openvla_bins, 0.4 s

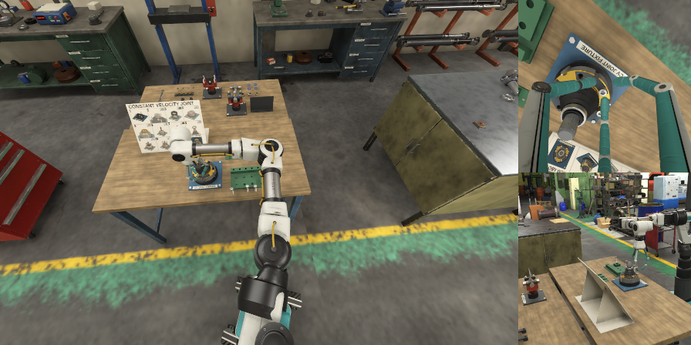R -326 14 1041, -2 53 85, -98 16 -13, 32, tips 0 -23 199, 19 11 199, -19 11 199. Base. Head -76 56. Camera 985, 0 -55 -83

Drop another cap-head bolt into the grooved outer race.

184 154 116 127 93 72 47 128 128 128 128 128 128 128 128 128 128 128 128 128 128
